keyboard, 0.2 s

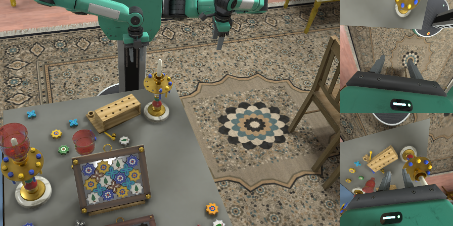R -71 1180 1366, 5 98 -17, 97 -1 24, 33. L 280 1038 1339, 0 100 -1, -15 1 99, 65. Base. Camera 2298, 5 75 66, 100 -7 0

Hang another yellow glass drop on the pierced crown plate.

R> a30 f35 w5 k3 e6 l1
